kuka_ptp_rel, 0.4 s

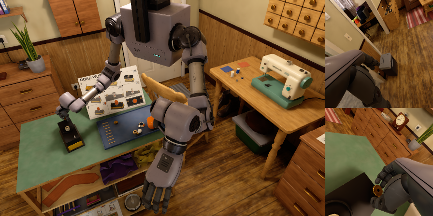R joints -3 20 83 -17 -82 94, 370 -520 97, -1 0 -100, -2 -100 0, 30, tips 14 25 124, 23 71 124, 5 69 125, -12 42 57, -28 39 52. L joints 41 28 99 29 -102 5, 592 425 470, 0 0 -100, -100 0 0, 96, tips 15 12 123, 26 -105 124, 5 -106 125, -16 -106 122, -40 -102 103. Torso joints 735. Base. Camera 840 642 1050, -61 -46 -65, -57 82 -5

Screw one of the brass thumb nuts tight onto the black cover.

R: PTP_REL {A1 -13.12, A2 10.78, A3 7.94, A4 16.73, A5 29.33, A6 -34.93}
R: GRIP(38.7)
R: SET_thumb({thumb_x 0.7, thumb_y -0.3, thumb_z 1.1})
R: SET_index({index_x -0.4, index_y -0.1, index_z 1.3})
R: SET_ring({ring_x 0.1, ring_y -1.2, ring_z 5.2})
R: SET_little({little_x 0.4, little_y -1.0, little_z 5.6})
L: PTP_REL {A1 -0.06, A2 0.04, A3 0.06, A4 0.04, A5 -0.01, A6 0.03}
